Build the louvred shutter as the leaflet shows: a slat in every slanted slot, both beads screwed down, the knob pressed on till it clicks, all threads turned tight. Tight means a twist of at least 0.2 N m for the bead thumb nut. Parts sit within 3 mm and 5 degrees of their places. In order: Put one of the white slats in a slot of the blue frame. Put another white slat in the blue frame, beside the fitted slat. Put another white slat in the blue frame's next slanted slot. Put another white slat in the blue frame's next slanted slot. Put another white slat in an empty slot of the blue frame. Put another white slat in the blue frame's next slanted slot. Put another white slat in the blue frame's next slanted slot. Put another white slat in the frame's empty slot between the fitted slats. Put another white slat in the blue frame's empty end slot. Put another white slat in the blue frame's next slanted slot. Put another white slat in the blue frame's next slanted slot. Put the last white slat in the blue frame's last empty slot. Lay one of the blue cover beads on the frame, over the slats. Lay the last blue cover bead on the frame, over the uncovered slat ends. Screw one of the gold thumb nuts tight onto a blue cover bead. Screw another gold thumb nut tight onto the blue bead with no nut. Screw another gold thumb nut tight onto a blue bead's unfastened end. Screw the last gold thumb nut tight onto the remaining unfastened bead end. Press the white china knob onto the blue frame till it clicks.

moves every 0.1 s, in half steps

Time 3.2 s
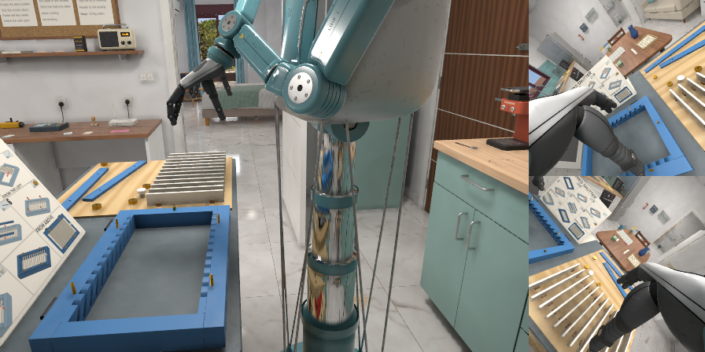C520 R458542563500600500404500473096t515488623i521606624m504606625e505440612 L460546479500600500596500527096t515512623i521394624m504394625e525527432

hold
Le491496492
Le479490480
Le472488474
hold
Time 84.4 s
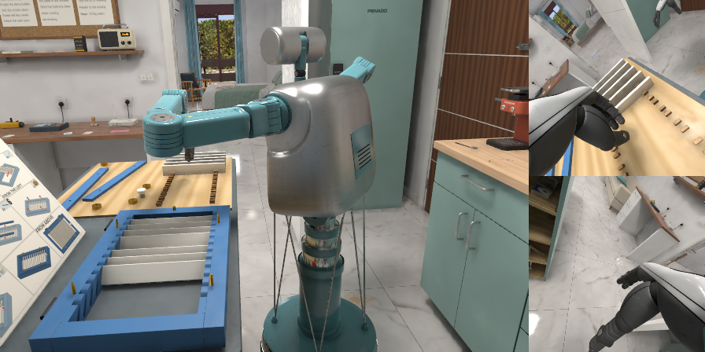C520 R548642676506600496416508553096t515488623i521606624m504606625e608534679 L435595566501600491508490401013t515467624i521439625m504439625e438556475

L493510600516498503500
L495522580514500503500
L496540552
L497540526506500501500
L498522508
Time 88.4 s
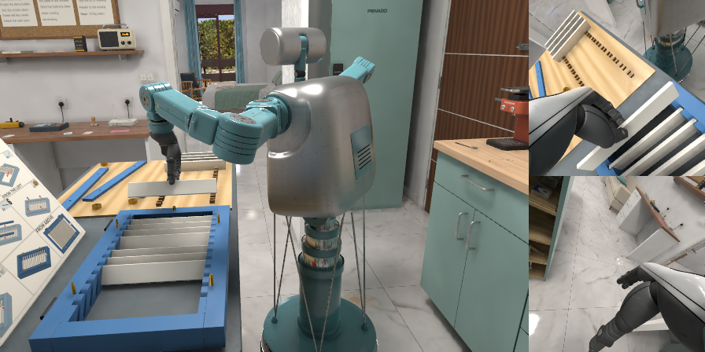C520 R548642676506600496416508553096t515488623i521606624m504606625e608534679 L439590483504586449506448414003t515462624i521444625m504444625e488552444

L504508393482500499500
L505514399484500499500m500506497
L505526411488500500500
L504538427492500500500
L502540445
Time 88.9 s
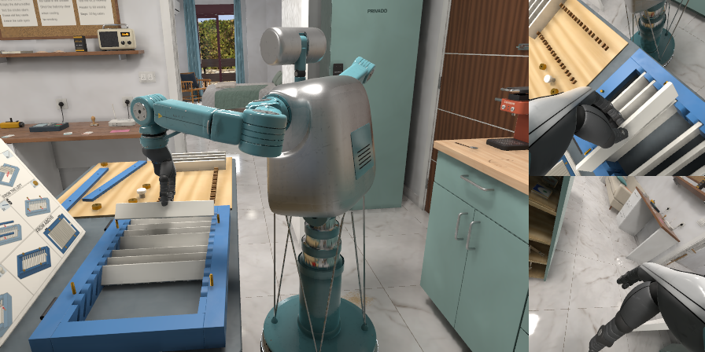C520 R548642676506600496416508553096t515488623i521606624m504606625e608534679 L440595458505579439505439421003t515462624i521444625m504444625e501549443

L501534464
L501520482498500500500
L501508496
hold
hold
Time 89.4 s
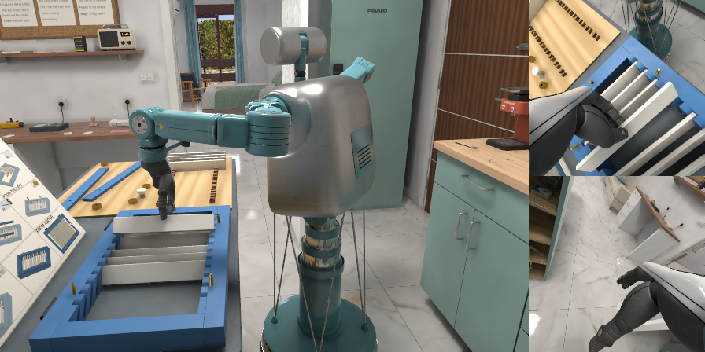C520 R548642676506600496416508553096t515488623i521606624m504606625e608534679 L440600453505578438505438422003t515462624i521444625m504444625e503549443

hold
L499502496502502498500
L500504492505504495500
L500506492
L501506494
L501508494
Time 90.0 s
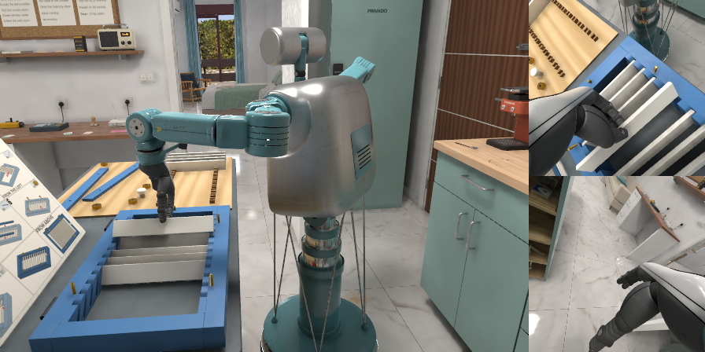C520 R548642676506600496416508553096t515488623i521606624m504606625e608534679 L440601451506580440502440420003t515462624i521444625m504444625e502549443

L502510492
L499510494
L500506498
L500506498
L501506494t500487496i499510496
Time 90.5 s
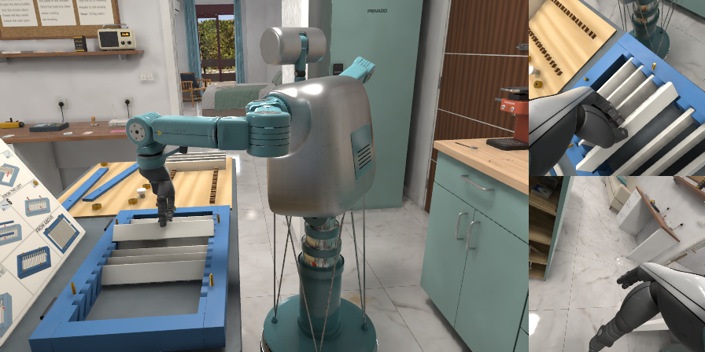C520 R548642676506600496416508553096t515488623i521606624m504606625e608534679 L440603450506580440502440420003t515462624i521444625m504444625e503549443

L500508490
L500510490
Le500508500
hold
hold
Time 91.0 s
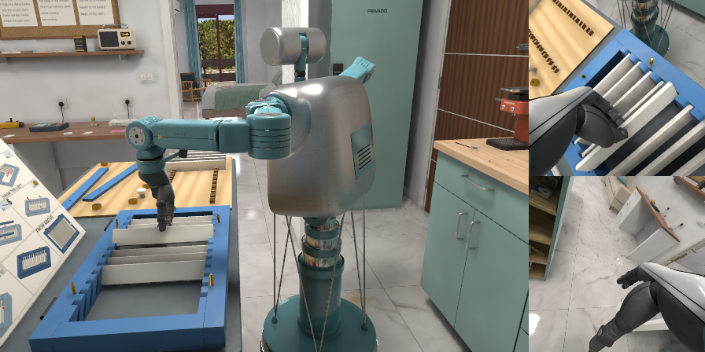C520 R548642676506600496416508553096t515488623i521606624m504606625e608534679 L441605448506580440502440420003t515463624i520445625m504445625e503550443

hold
L500502498t500493498i500505498m501503499
L501504496t501500500i500501500m500501500
Lt500501500i500499500m500499500
Lt500501500i500498500m500498500
Lt500502500i500498500m500497500
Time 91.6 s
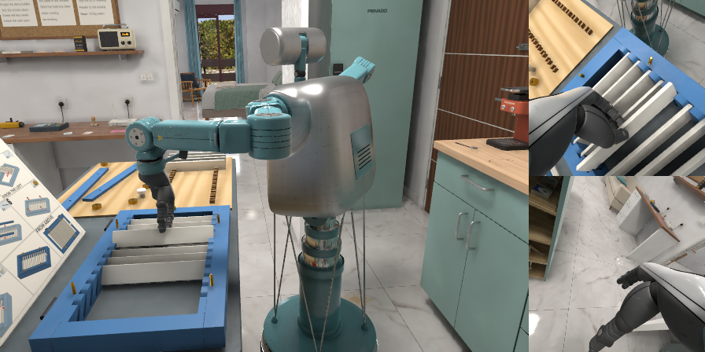C520 R548642676506600496416508553096t515488623i521606624m504606625e608534679 L441605448506580440502440420006t515465624i520443625m504443625e503550443

Lt500502500i500497500m500497500
hold
Lm500498500
hold
L498490508i501499500
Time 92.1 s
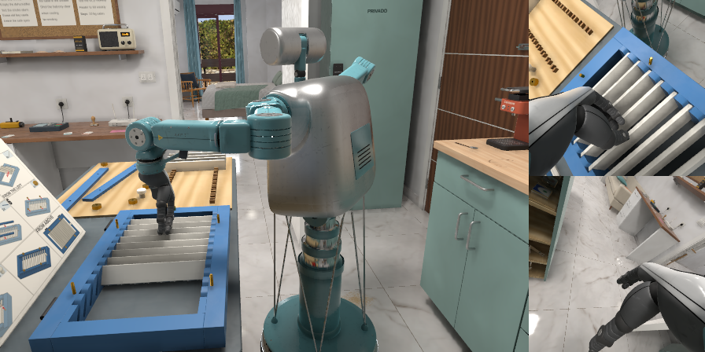C520 R548642676506600496416508553096t515488623i521606624m504606625e608534679 L441605448506580440502440420011t515466624i520440625m504440625e503550443

L497472524t500501500
L497460548502500500500
L495458577506500501500
L494470597510500500500
L494484605514500501500e459510500
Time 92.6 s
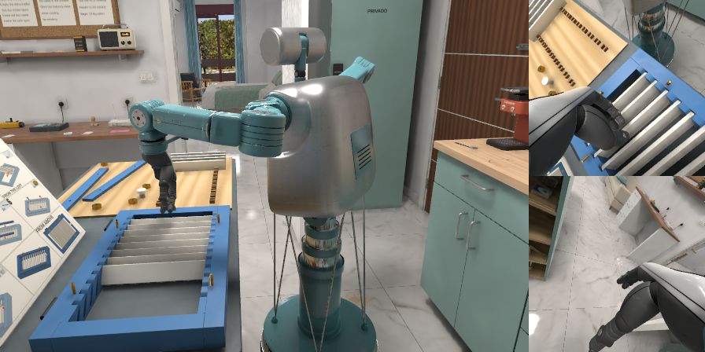C520 R548642676506600496416508553096t515488623i521606624m504606625e608534679 L440597463505582443503443418013t515467624i521439625m504439625e498549443

L494496607516498501500e455514501
L495498609516498501500e450508505
L495498611516498501500e444506507
L495498611516500501500e439508511
L493498609516500501500
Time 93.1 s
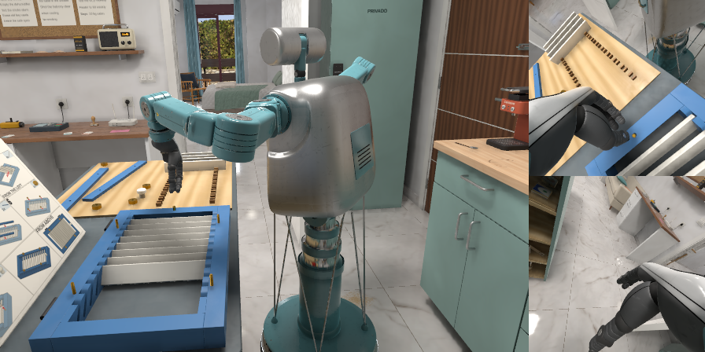C520 R548642676507600496416508553096t515488623i521606624m504606625e608534679 L438596493505589454504454411013t515467624i521439625m504439625e484551445

L493500609516498503500
L495500609516498503500
L495498609516500501500
L493498609516500501500
L493500609516498501500
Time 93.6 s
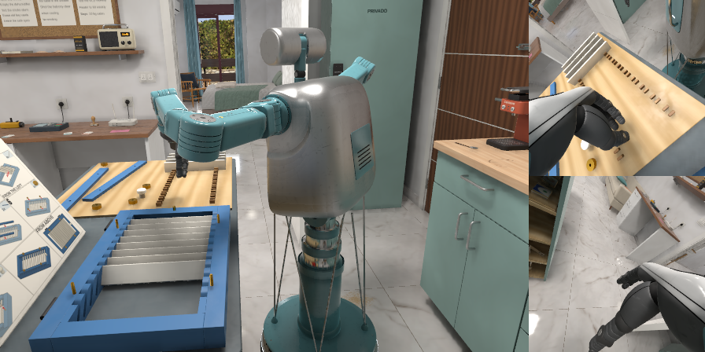C520 R548642676507600496416508553096t515488623i521606624m504606625e608534678 L437596522504594466505466406013t515467624i521439625m504439625e464552452

L493498609518498503500
L493498609518500503500
L493498609516500503500
L493500611516498501500e432504566
L495500609516498501500
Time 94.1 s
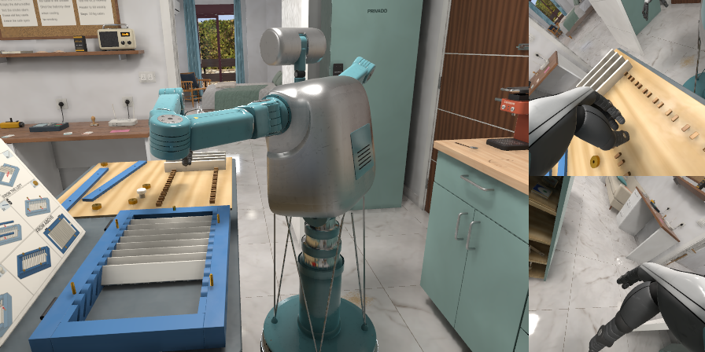C520 R548642676507600496416508553096t515488623i521606624m504606625e608534679 L435595552503598480507480402013t515467624i521439625m504439625e444555468

L495498609516500503500
L493500609516500503500
L491500608516498503500
L494504605516498503500
L495510601516500503500
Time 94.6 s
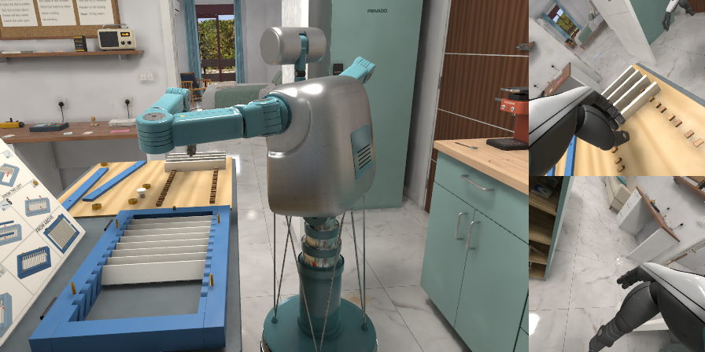C520 R548642676507600496416508553096t515488623i521606624m504606625e608534679 L434595581501600493508493401013t515467624i521439625m504439625e430557490

L494524582514500503500e480514559
L496542552510498502500
L495540524
L497524507
hold
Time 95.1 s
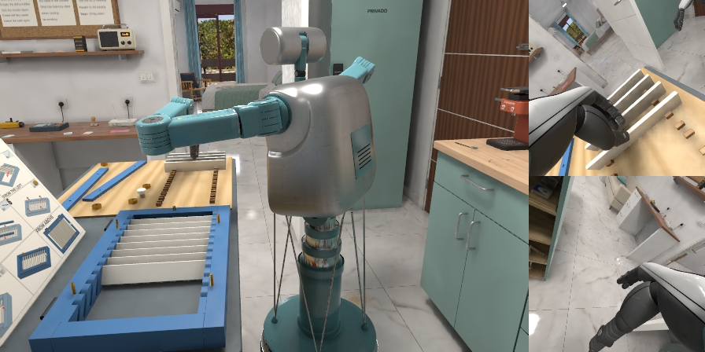C520 R548642676507600496416508553096t515488623i521606624m504606625e608534679 L433603594500600500509500400013t515467624i521439625m504439625e427562499

hold
hold
hold
L498512498
L498526498t500497500i500503500m500503500
L500530498t500495500i500505500m500505500
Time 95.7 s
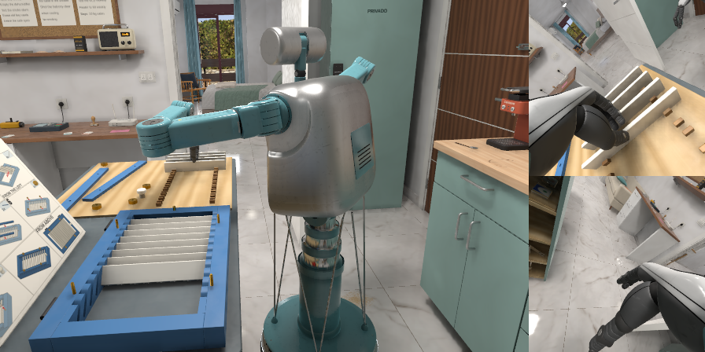C520 R548642676506600496416508553096t515488623i521606624m504606625e608534679 L433607594500600500509500400010t515466624i521440626m504441625e428563498

L500524500t500495500i500505500m500505500
L500514500t500495500i500506500m500505500
Lt501500500i500506500m501500500
Lt501494498i500504499m501502499
Lt501487496i499506497m500503498
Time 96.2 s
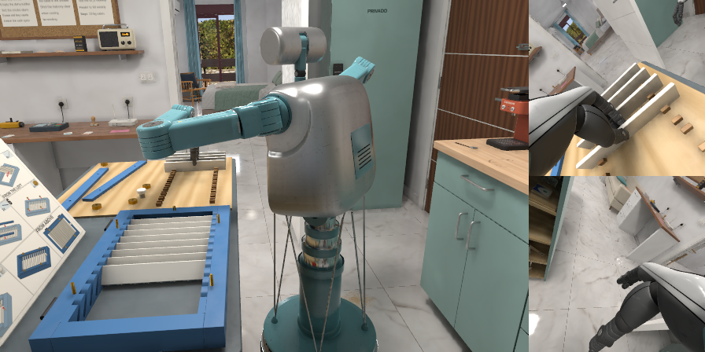C520 R548642676506600496416508553096t515488623i521606624m504606625e608534679 L433609594500600500509500400005t515464625i522445626m504444625e428564498

Lt502481493i499509495m500505497
L500496500t502483494
L500474500t502483494i499511496m500506498
L501446496
L501422482498500500500
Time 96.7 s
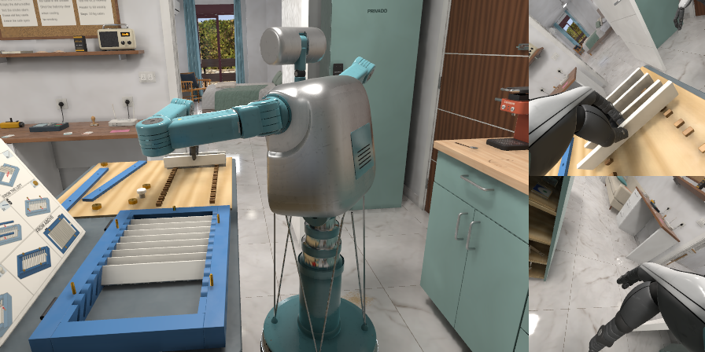C520 R548642676506600496416508553096t515488623i521606624m504606625e608534679 L433601593500600500509500400003t515462624i521445626m504444626e428562498

L501412462496500499500
L503434429492502498500
L506464403490502500500
L507486391488500500500
L507496389488500498500
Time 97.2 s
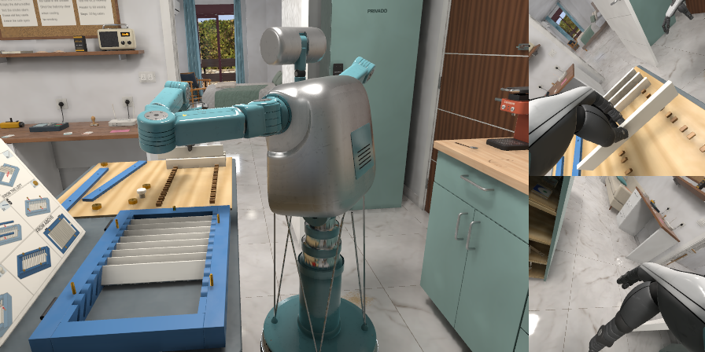C520 R548642676506600496416508553096t515488623i521606624m504606625e608534679 L434589571500600492508492401003t515462624i521445626m503444626e433555483

L505502389488500498500
L506502387486502497500
L506502387486502497500
L507502387486500497500
L507502387488500498500
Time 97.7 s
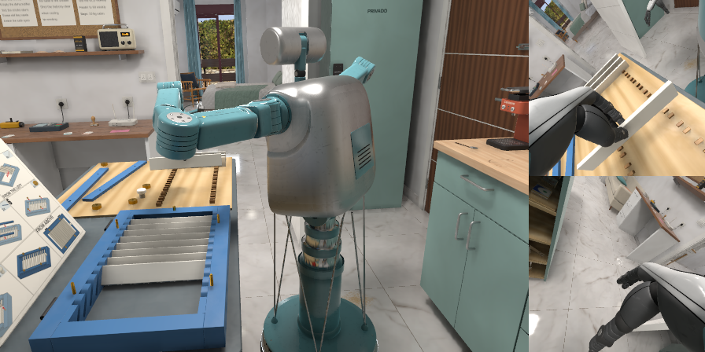C520 R548642676506600496416508553096t515488623i521606624m504606625e608534679 L436589541502598482508482402003t515462624i521445626m503444626e451553461

L506502387486500499500t501484494i499511495m501506497e583496439
L506502387486500499500e586502447
L506502387488502498500
L506502387488502498500
L506502387486500497500
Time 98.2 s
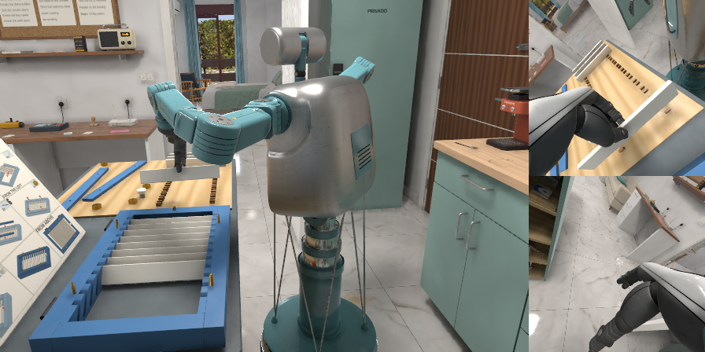C520 R548642676506600496416508553096t515488623i521606624m504606625e608534679 L437590511502596472507472404003t515462624i521445625m504445625e475552447

L506500387486500497500
L506500387486500499500e572502483
L506502385486500499500e565506488
L506502387486500497500e556502493
L506502387486500497500e554500494
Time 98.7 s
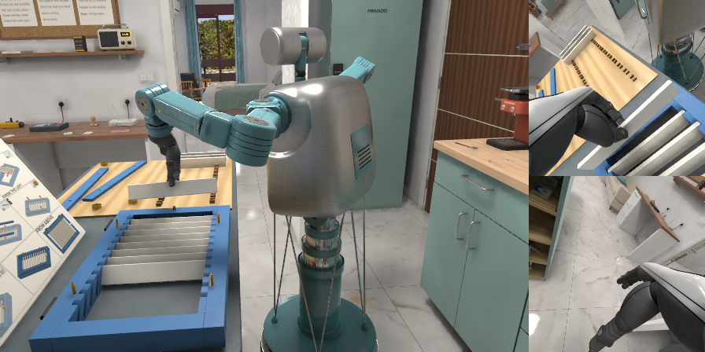C520 R548642676506600496416508553096t515488623i521606624m504606625e608534679 L439590481504592462506462408003t515462624i521445625m504445625e494553443

L506502387486500499500e545498499
L506502387486500499500e539496499
L506502387486502499500e538474501
L506500385486502499500e528468503
L506500385486500499500
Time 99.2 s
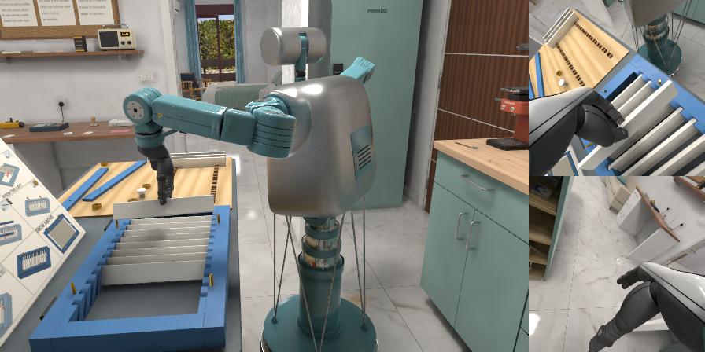C520 R548642676506600496416508553096t515488623i521606624m504606625e608534679 L441590451504588452505452412003t515462624i521445625m504445625e504549443

L506502385486500499500
L504502385486500499500
L506502385486500497500
L506502387486500497500
L505506389486500499500
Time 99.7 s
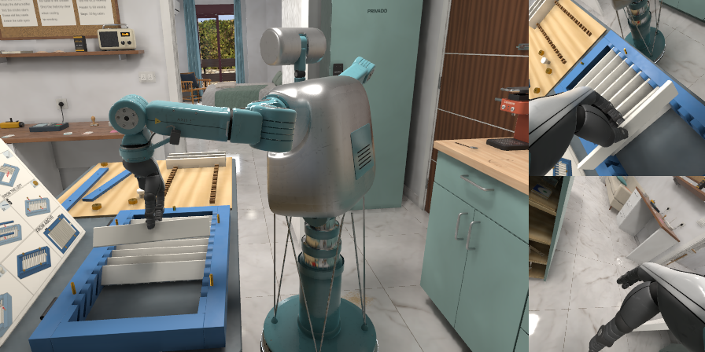C520 R548642676506600496416508553096t515488623i521606624m504606625e608534679 L443590421505583444505444418003t515462624i521445625m504445625e505547443

L506512393486500499500
L506526407
L503538421492502498500
L501542441
L502538460
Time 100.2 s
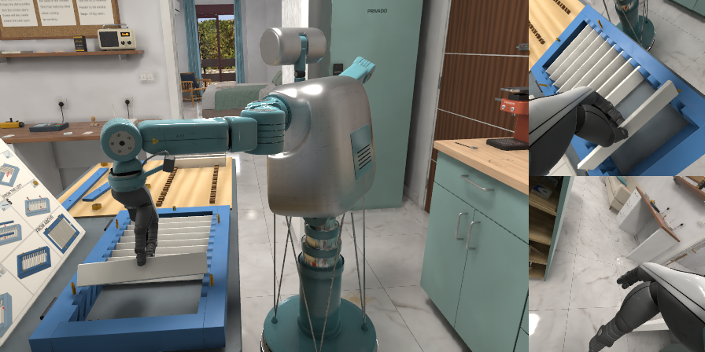C520 R548642676506600496416508553096t515488623i521606624m504606625e608534679 L444598400505579439504439421003t515462624i521445625m504445625e500548443

L500522480
hold
hold
hold
L503504494497502504500
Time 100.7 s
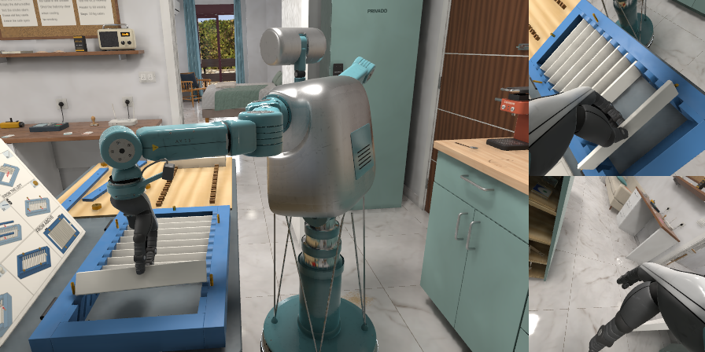C520 R548642676506600496416508553096t515488623i521606624m504606625e608534679 L444600398505579438504438421003t515462624i521445625m504445625e499549443

L504510491495504507500
L504512489497504506500
L502512490
L499512494t500484494m500507497
L498508498
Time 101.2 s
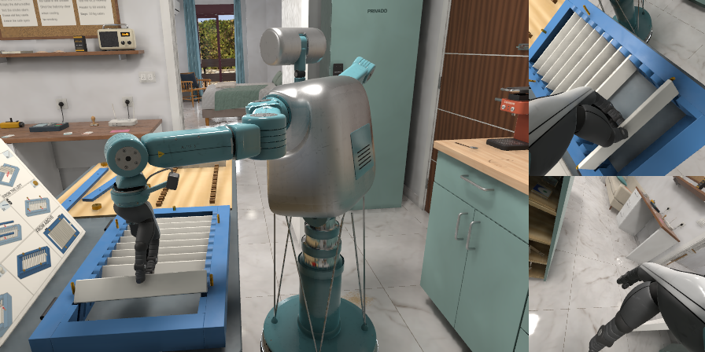C520 R548642676506600496416508553096t515488623i521606624m504606625e608534679 L444603396501578437504437423002t514463624i521445625m504445626e501550443

L501506496
L501508494
L502510492
L500510492
L501506494
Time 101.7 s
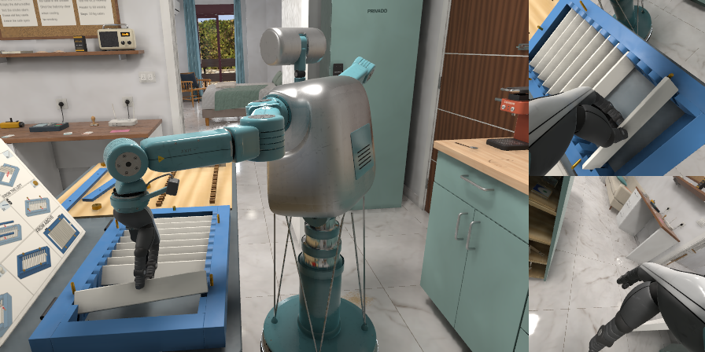C520 R548642676506600496416508553096t515488623i521606624m504606625e608534679 L445605394501578437504437423002t514463624i521445625m503445626e500551443

hold
hold
hold
L498490508
L499480516
L499476518
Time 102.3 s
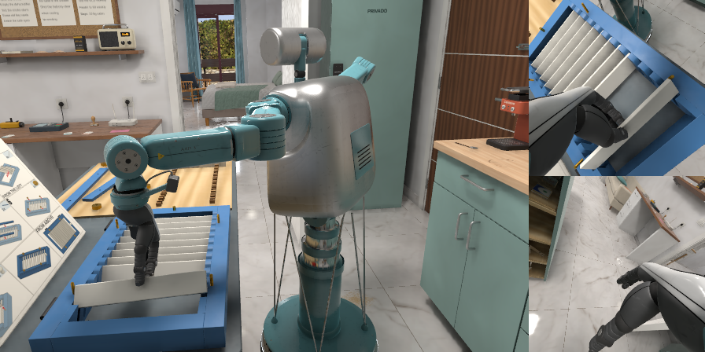C520 R548642676506600496416508553096t515488623i521606624m504606625e608534679 L445603396501578437504437423003t514463624i521445625m503445626e501550443

L499480516
L498486510
L499492506
hold
hold
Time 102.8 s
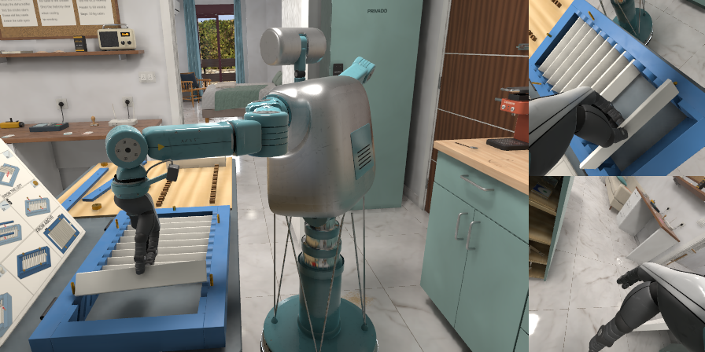C520 R548642676506600496416508553096t515488623i521606624m504606625e608534679 L444600398501578437504437423003t514463624i521445625m503445626e502549443

hold
L503504496501502506500
L503510493502504511500
L504514489
L502514488
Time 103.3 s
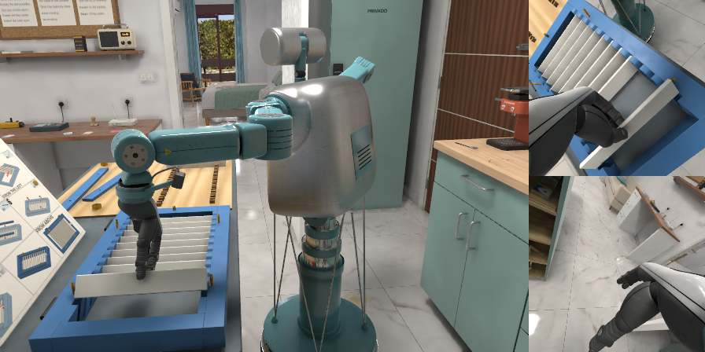C520 R548642676506600496416508553096t515488623i521606624m504606625e608534679 L445602397496578438506438422003t514463624i521445625m503445626e504551443

L499510494
L498508498
L501506496
L501508494
L502510492
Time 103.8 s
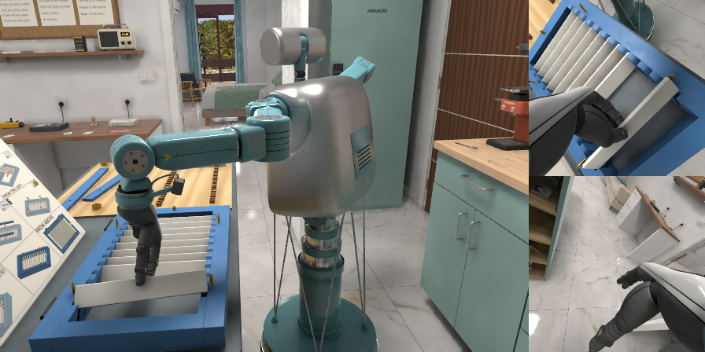C520 R548642676506600496416508553096t515488623i521606624m504606625e608534679 L445604395496578438506438422003t514463624i521445625m503445626e503552443

L500510492
L501506494i499509497m501508496
hold
hold
hold
L498490508
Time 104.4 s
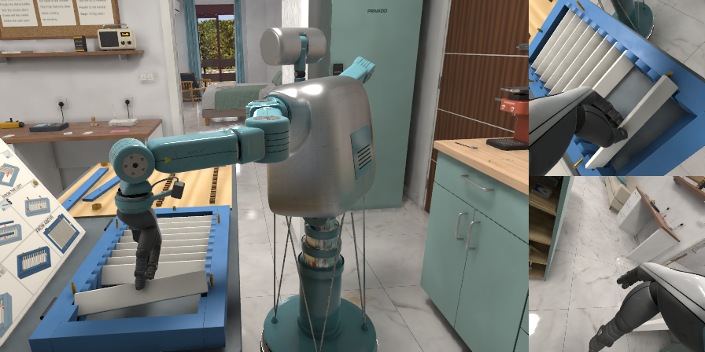C520 R548642676506600496416508553096t515488623i521606624m504606625e608534679 L445605394497578438505438422003t514463624i520445625m504445626e502552443

L499478516e508500500
L499476518
L499480514
L500488510
L499492506
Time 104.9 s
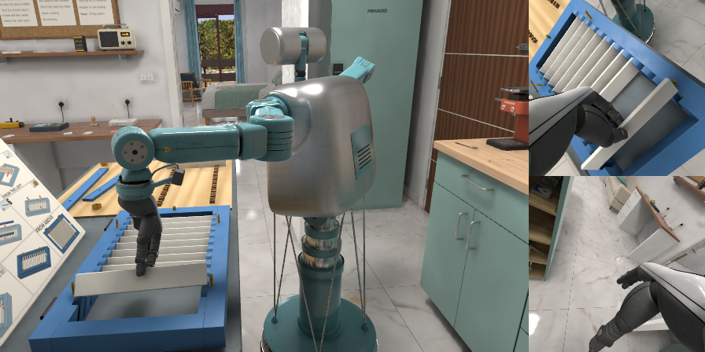C520 R548642676506600496416508553096t515488623i521606624m504606625e608534679 L445600398497578438505438422003t514463624i520445625m504445625e504551443

hold
hold
hold
L501504496502504502500
L502508492503506505500
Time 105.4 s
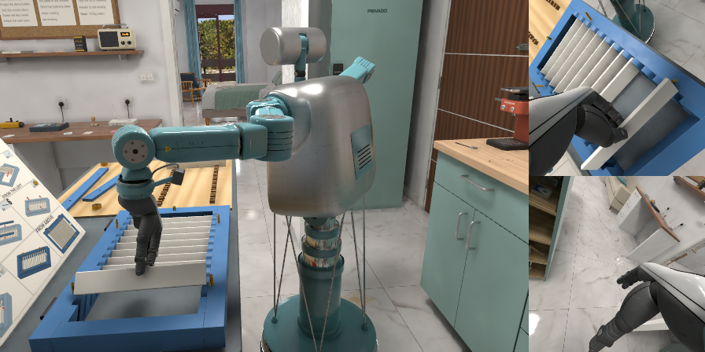C520 R548642676506600496416508553096t515488623i521606624m504606625e608534679 L445601398495578438505438421003t514463624i520445625m504445625e504551443

L502512488
L500514488502502500500
L499512494
L500508498t502484495i500510496
L500506498
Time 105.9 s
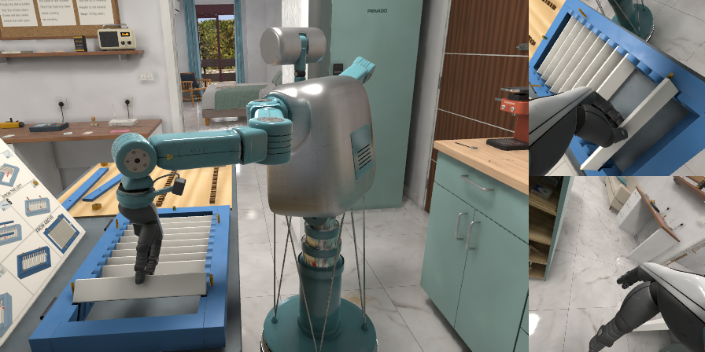C520 R548642676506600496416508553096t515488623i521606624m504606625e608534679 L445603396493579439504439421003t514463624i521445625m504445625e504553443

L501506494
L500508492
L500510492
L501506494
hold
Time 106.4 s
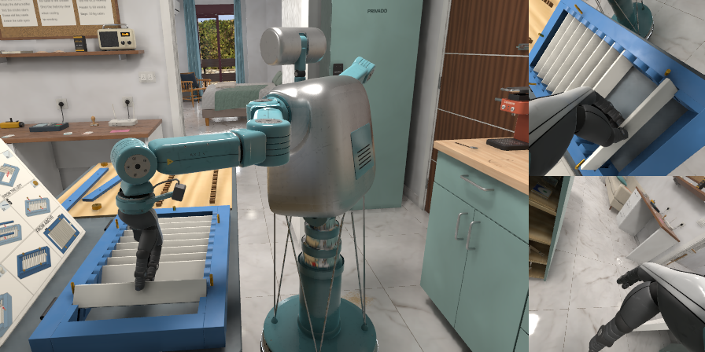C520 R548642676506600496416508553096t515488623i521606624m504606625e608534679 L445605394493579439504440420003t514463625i521445625m504445625e503554443

L500500500
hold
hold
L500504498498500500500
L499508494496500497500
L500514488
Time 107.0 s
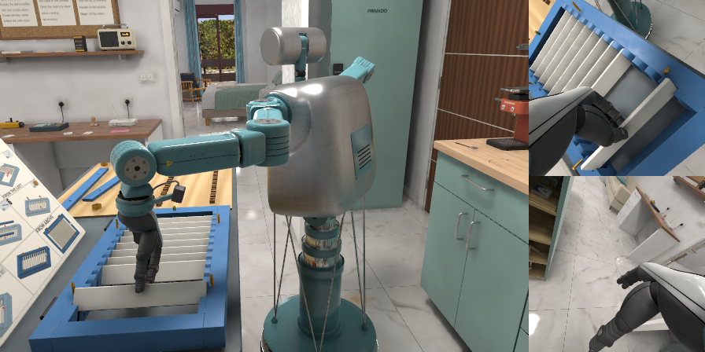C520 R548642676506600496416508553096t515488623i521606624m504606625e608534679 L445606393494578438503438421003t514463625i521445625m504445625e502554443

L499520482t501488496i499507497m501505497
L502524480t500496499i500502499m500502499
L501522482t500501500i500499500m500499500
L500514490t500501500i500499500m500499500
Lt500502500i500498500m500498500
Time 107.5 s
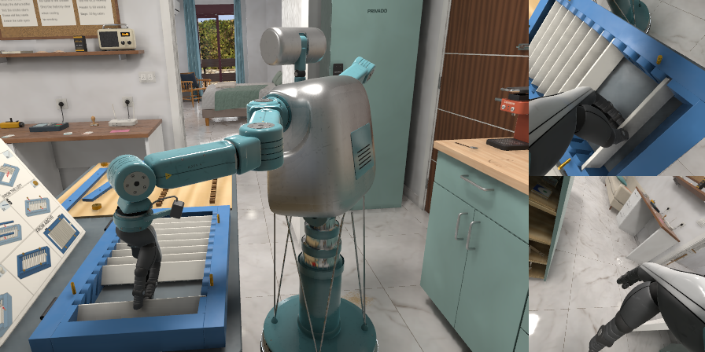C520 R548642676506600496416508553096t515488623i521606624m504606625e608534679 L445611389494578438503438421006t514465625i521443626m504444626e499556443

Lt500502500i500498500m500498500
Lt500504500i500496500m500495500
Lt501502500m500496500
hold
Lt501499499
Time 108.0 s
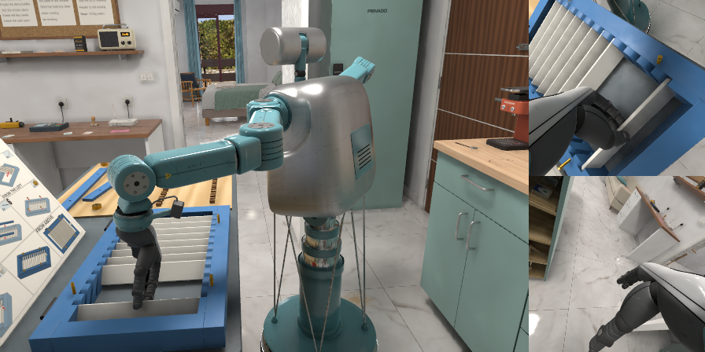C520 R548642676506600496416508553096t515488623i521606624m504606625e608534679 L445611389494578438503438421014t515468625i521439625m504439625e499556443

L502490509
L504472523
L503460547502498500500
L500458573504498501500
L498468593506500499500
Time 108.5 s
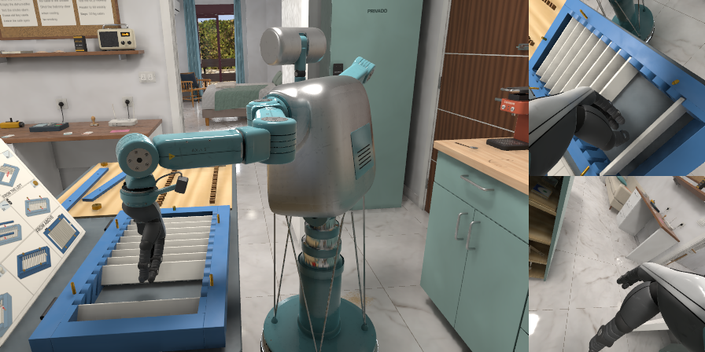C520 R548642676506600496416508553096t515488623i521606624m504606625e608534679 L445603401494579439504439421013t515467624i521439625m504439625e506553443

L494482605510500500500
L493492609512498500500
L493496611513498498500
L493496611513500498500
L491496610513500498500e502508500
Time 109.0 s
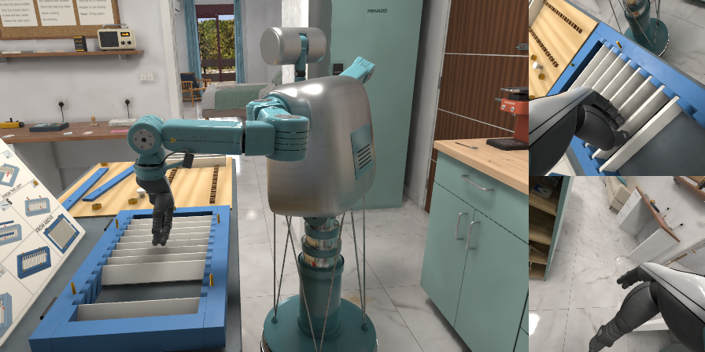C520 R548642676507600496416508553096t515488623i521606624m504606625e608534679 L444601430495584446504446416013t515467624i521439625m504439625e512552444

L491496608512498500500e496510499
L491496610512498500500e492508498
L491496610513498498500e484506497
L491496610513500498500
L491496610513500498500
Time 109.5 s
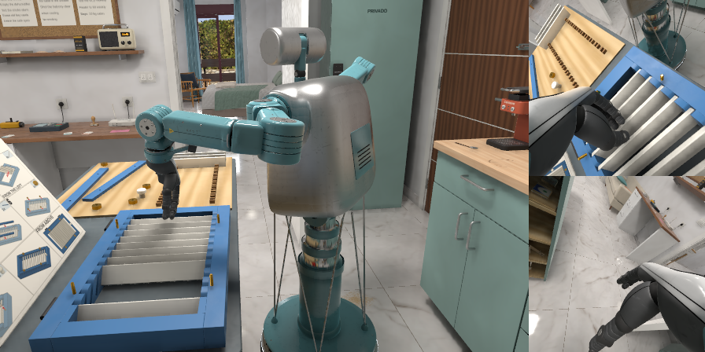C520 R548642676507600496416508553096t515488623i521606624m504606625e608534679 L441600460496589454505454411013t515467624i521439625m504439625e509553443

L493496609512498500500
L493496609512498500500
L491496610513500498500e447506498
L491496610513500498500e439506500
L491496608512498500500e438504502
